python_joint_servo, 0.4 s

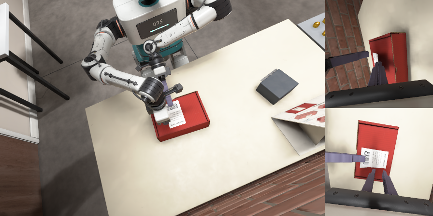R joints 109 18 -92 56 103 -102 -45, 574 -145 963, 0 0 -100, 100 -9 0, 27. L joints 117 -3 -104 105 58 -83 20, 505 -96 943, 82 -7 -57, -57 5 -82, 0. Torso joints 232. Base. Camera 856 -135 1673, -43 0 -91, 35 92 -17
right.servo_j([1.894, 0.308, -1.612, 0.979, 1.796, -1.789, -0.794])
right.gripper.move(0.027)
left.servo_j([2.034, -0.057, -1.823, 1.832, 1.005, -1.441, 0.353])
left.gripper.move(0.000)
torso.move(0.232)
base.move(0.000, 0.000, 0.000)

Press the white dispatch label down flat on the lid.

right.servo_j([1.841, 0.245, -1.649, 1.017, 1.798, -1.698, -0.706])
left.servo_j([2.012, -0.069, -1.847, 1.847, 0.979, -1.444, 0.389])
